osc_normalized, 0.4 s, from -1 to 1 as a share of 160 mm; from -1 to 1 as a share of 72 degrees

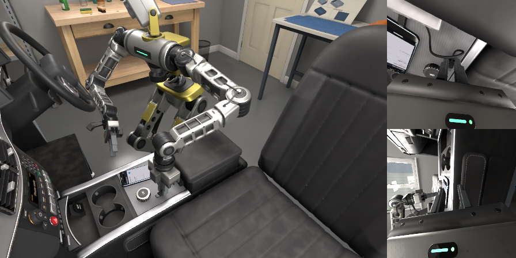R 429 151 91, 48 81 -33, 14 -44 -89, 30. L 415 436 89, 12 -1 -99, 6 100 0, 15. Base. Camera 685 804 751, -58 -50 -65, -66 75 2

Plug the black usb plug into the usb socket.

[0.000, 0.000, 0.000, 0.000, 0.000, 0.000, 0.45, -0.029, 0.000, 0.027, 0.001, -0.001, 0.515, 1.00, 0.000, 0.000, 0.000]
